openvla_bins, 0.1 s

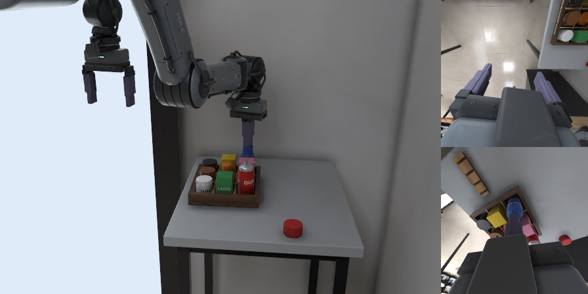R 79 -17 1248, 1 94 35, 91 14 -39, 0. L -269 -117 1066, 0 94 35, 96 10 -26, 94. Base. Camera 555, 0 -94 -35

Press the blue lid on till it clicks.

128 126 125 128 128 128 1 128 128 128 128 128 128 255 128 128 128
